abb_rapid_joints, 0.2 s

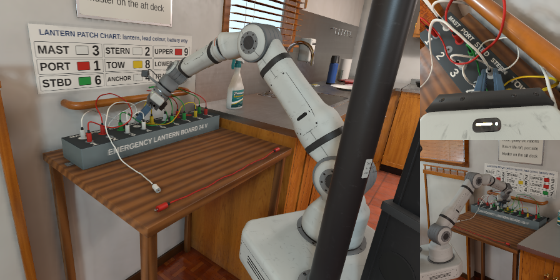R joints -24 40 75 44 50 -81, 668 397 103, 11 63 -77, 99 -17 0, 13. Torso joints 382. Base. Camera -376 521 392, 87 -35 -33, -35 -93 6
MoveAbsJ [-23.8,39.9,74.6,43.7,50.2,-80.7], vmax, fine, tool0;
g_MoveTo 13.4;
Set_torso [381.6];
Set_base [0.0,0.0,0.0];

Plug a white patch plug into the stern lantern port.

MoveAbsJ [-23.7,40.2,74.8,44.0,49.9,-81.1], vmax, fine, tool0;
g_MoveTo 6.5;
Set_base [0.2,0.0,0.0];
